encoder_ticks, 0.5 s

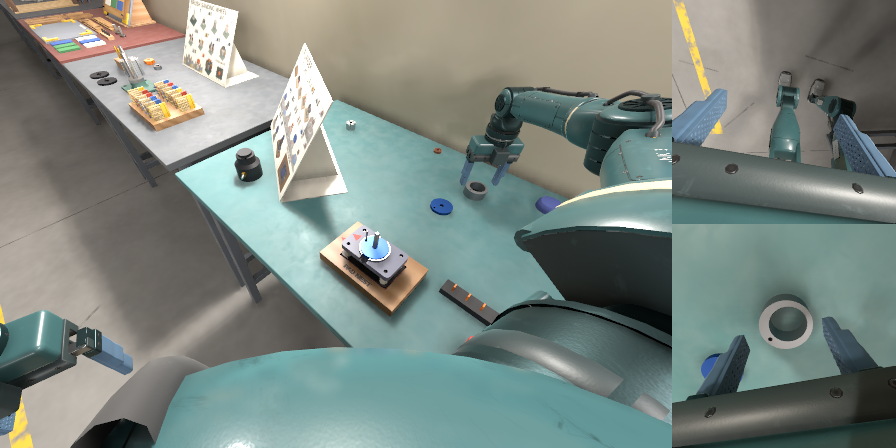R joints 76 69 -98 41 102 -74 2, 412 -670 51, -2 0 -100, -52 -85 1, 76. L joints 103 58 -107 135 -89 81 -104, 318 200 154, -1 0 -100, 0 -100 0, 110. Torso joints 460. Base. Head -30 48. Camera 97 -39 526, 58 -33 -74, -50 -87 0
2916,2832,938,2514,3205,1203,2071,76,3216,2710,831,3582,1033,2971,861,110,460,0,0,2048,1707,2594

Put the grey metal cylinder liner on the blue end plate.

2881,2813,952,2479,3219,1222,1933,76,3215,2710,831,3582,1033,2971,861,110,460,0,0,2048,1707,2594
